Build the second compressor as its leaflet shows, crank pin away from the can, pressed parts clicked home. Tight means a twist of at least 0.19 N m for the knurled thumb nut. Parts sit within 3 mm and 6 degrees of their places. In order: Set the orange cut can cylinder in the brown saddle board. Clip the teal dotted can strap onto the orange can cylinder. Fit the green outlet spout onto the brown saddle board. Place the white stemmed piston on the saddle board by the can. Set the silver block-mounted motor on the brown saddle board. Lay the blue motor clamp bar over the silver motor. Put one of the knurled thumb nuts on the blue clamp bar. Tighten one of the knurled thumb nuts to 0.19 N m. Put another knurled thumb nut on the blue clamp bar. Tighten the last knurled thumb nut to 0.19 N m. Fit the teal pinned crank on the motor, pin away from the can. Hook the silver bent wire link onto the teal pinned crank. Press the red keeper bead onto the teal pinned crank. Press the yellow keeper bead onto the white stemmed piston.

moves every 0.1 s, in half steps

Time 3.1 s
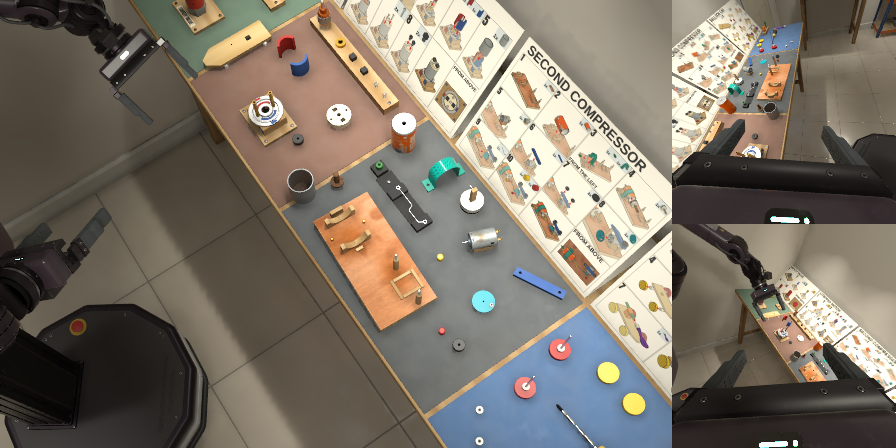C567 R389759361524548585590457498110e381767242 L404814445565558451427530439110e284751466

R496498498 L498498498
R496494498 L498492498
R498482498e500484500 L498480498e502482502
R498464498e500466500 L496464498e502464502
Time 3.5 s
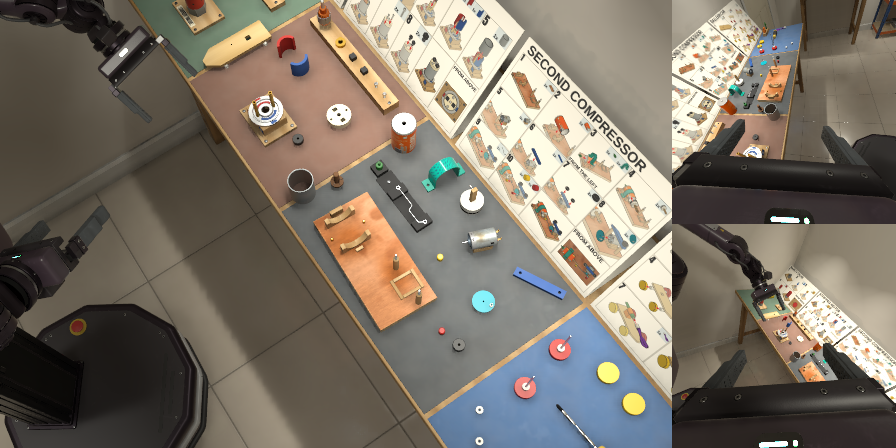C567 R389756361524548585590457498110e381765242 L404810445565558451427530439110e284750465

R496452498e500456500 L496452498e502456502
R496448498e502452502 L498446498e500456500
R496452498e502458502 L498452498e502460500
R498462496e500466500 L498462498e502464502
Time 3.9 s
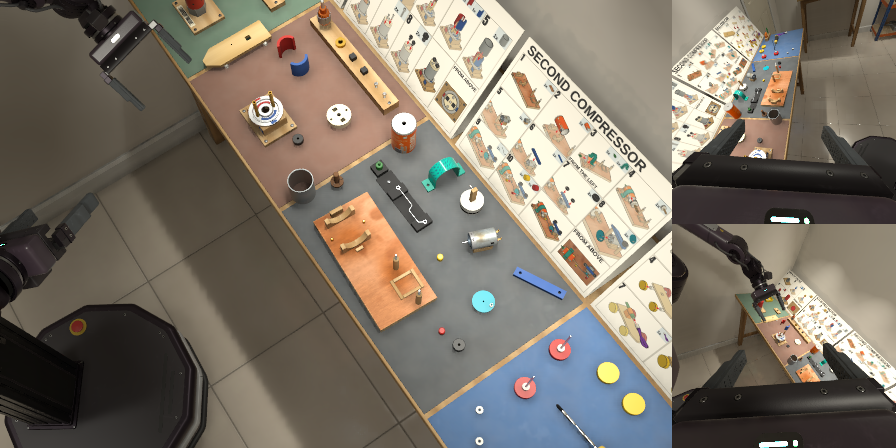C567 R388745361524548585590457498110e381755243 L404800445565558451427530439110e283740465

R498464498e500466500 L498462498e502464502
R498468498e498468498 L498468498e503464504
R496482498e498480496 L496484498e505474505
hold
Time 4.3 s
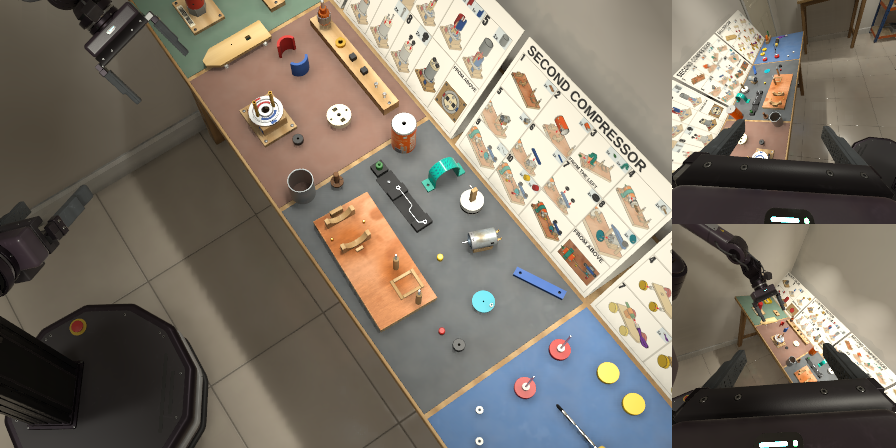C567 R388740361524548585590457498110e381748242 L403795445565558451427530439110e284733466

L498498498
hold
hold
hold
B502499502
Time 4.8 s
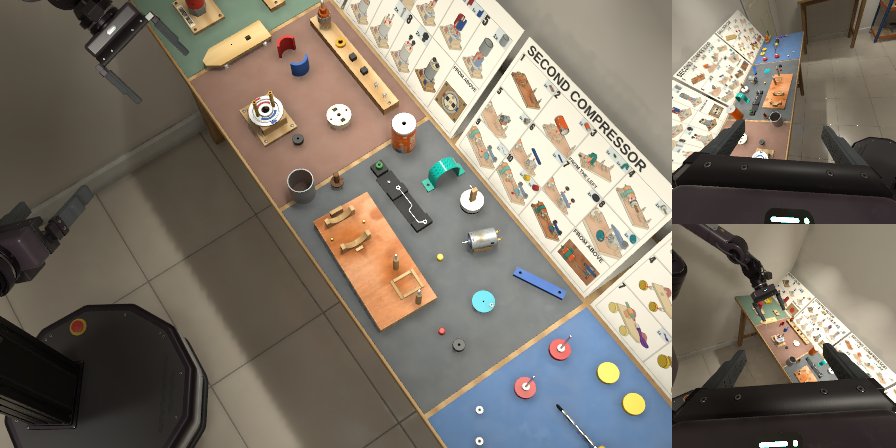C567 R389740361524548584590457498110e381748242 L404795445565558451427530439110e284733466

B508497505
B515495509
B521492513
B527490518
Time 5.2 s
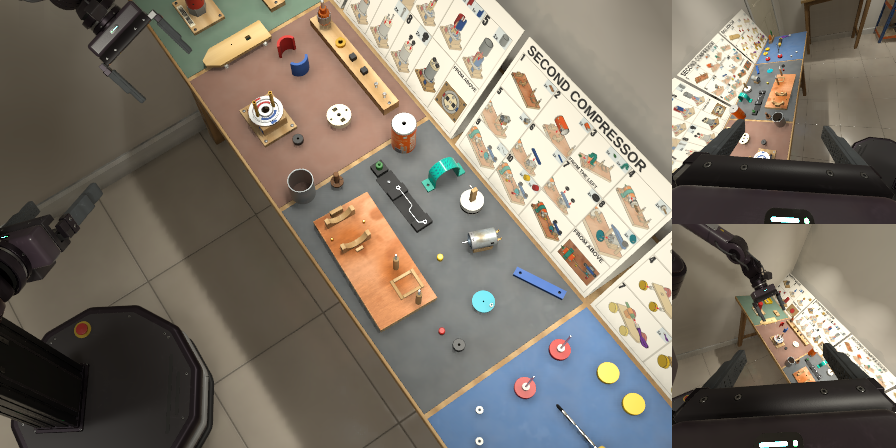C567 R393740362522548585590456501110e390749242 L406795446566558453428530437110e287733463

B532488522
B537486524
B542484527
B546483530
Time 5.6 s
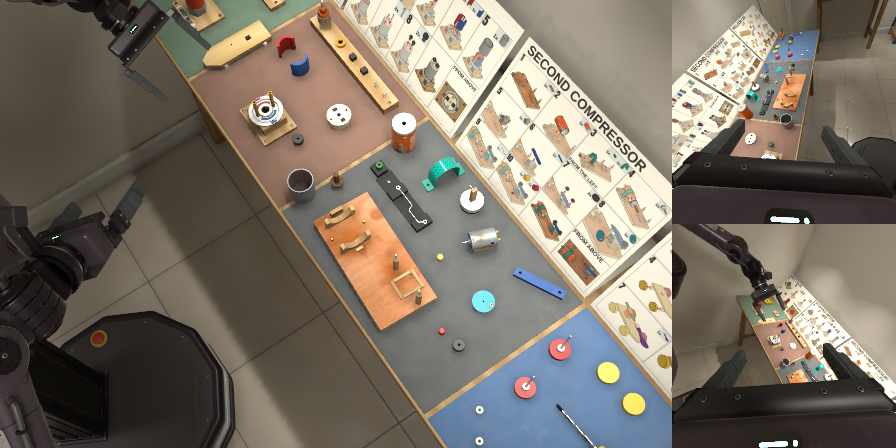C567 R409740362516548587590457508110e414749243 L416795447569558458433530432110e295733456

B550483533
B552482535
B554481536
B556480536
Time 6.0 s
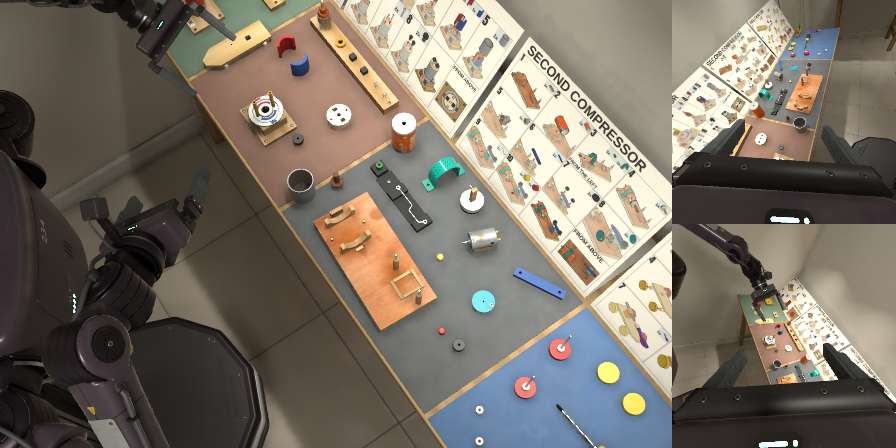C567 R431741366506548588589457517110e448748248 L428795451573558465441530425110e307733446

B557480537
B557480537
B555480536
B554481535
